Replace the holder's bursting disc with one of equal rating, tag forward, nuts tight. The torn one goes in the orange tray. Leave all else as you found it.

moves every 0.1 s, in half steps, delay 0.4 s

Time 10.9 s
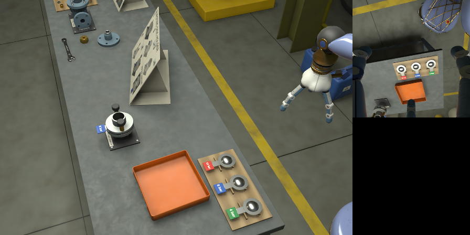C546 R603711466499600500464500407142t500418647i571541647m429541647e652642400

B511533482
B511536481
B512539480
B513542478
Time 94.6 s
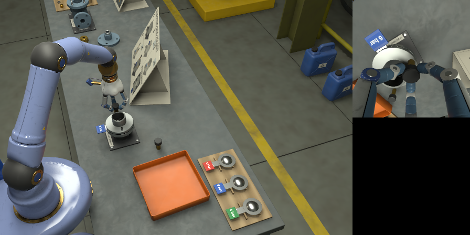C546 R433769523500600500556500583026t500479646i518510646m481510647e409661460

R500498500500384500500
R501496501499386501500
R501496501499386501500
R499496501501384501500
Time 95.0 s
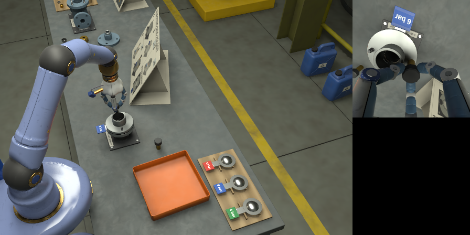C546 R433769523499600500474500597026t500479647i518510646m481510647e415661458

R499496501501384501500
R499496501499384501500
R500496500499384501500
R500496500500384500500i478489488m521487488
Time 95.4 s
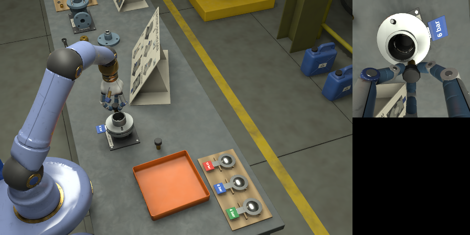C546 R434769523500600500410500544026t500479646i519510646m482511646e421663455

R499496501501384501500
R499496501499384501500
R500498500499410501500
R500494500500456500500
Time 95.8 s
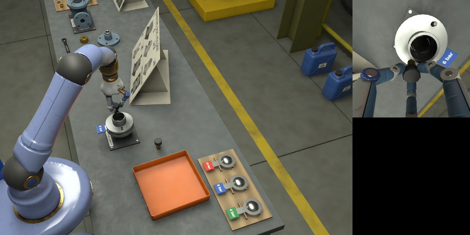C546 R434769524500600500408500460026t500480646i519510647m482511646e428665453

R499492499
hold
hold
hold
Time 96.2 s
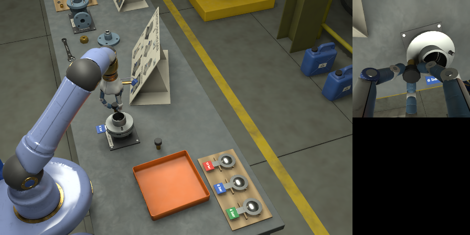C546 R433768524500600500464500407026t500480646i519510646m482511647e434668451

R500494500
R500490500
R497484503500504500500
R494484508500512500500
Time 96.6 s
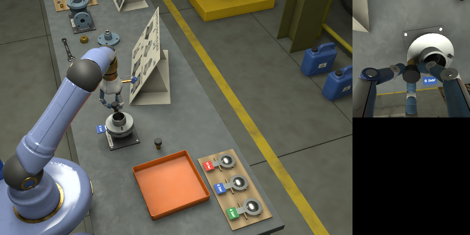C546 R433767524500600500468500405026t500480646i519510646m482511647e434668450

R485494522500534500500
R473510536500556500500
R461530552501580499500
R451544565501598499500
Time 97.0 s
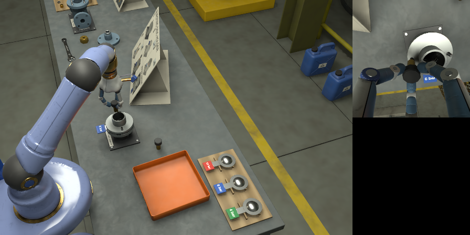C546 R433765524500600500466500406026t500480646i519510646m482511647e434667450

R448550570501606499500t500516492i477489487m521486487
R449552569501608499500
R455552561503608497500
R461554549503608497500
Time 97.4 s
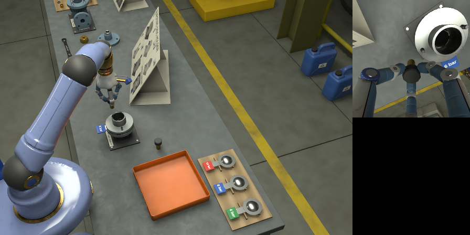C546 R426769533500600500427500432026t500480646i519510646m482511647e429670457

R475554534501600499500
R485554519501588499500
R494546508501564499500
R497534503501540499500
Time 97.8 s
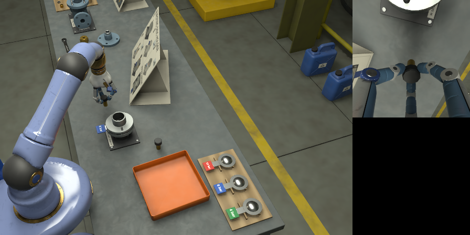C546 R416780547500600500400500505026t500480646i518510646m481510647e419679473

R500520500501518499500
R500510497500506500500
hold
hold
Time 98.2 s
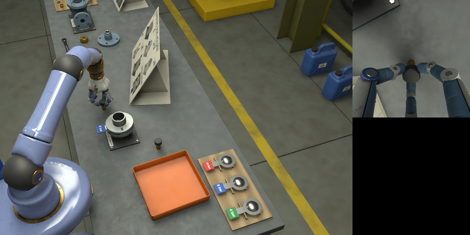C546 R413791550500600500419500558026t500480646i518510646m481510647e412686480

R500500500
hold
Rt500512494i483492491m517490491
Rt500504499i494497498m506496498
Rt500499500i501500500m499500500
Rt500499500i501501500m499501500
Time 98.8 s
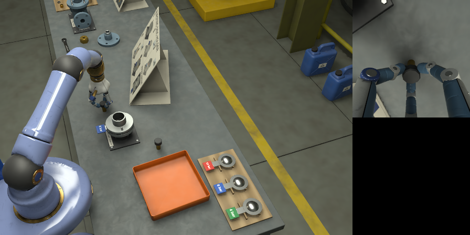C546 R413793550500600500422500563026t500480646i518510646m481510647e412688481

Rt500499500i501501500m499501500
Rt500498500i502501500m499501500
Rt500495500i505503500m495503500
Rt500494500
Rt500496500
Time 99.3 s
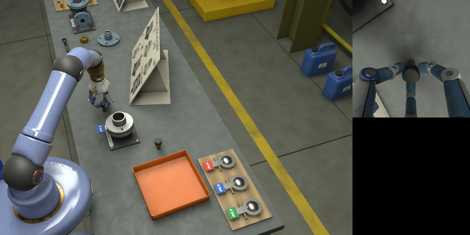C546 R413793550500600500422500562030t500477646i520511647m479511647e412688481

hold
hold
hold
R500494500500512500500t500495500i505503500m496503499
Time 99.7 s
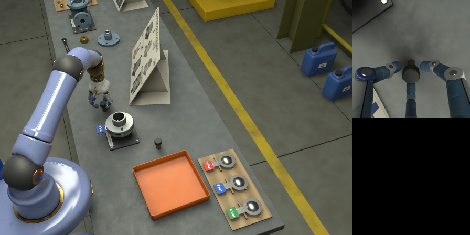C546 R413793550500600500422500562040t500472646i524514647m475514647e412688481

R500486500501528499500t500489500i510506500m491506499
R500472500501550499500t500485500i513508500m487508500
R502460496500572500500m490506500
R507452490500590500500
R513448482500600500500
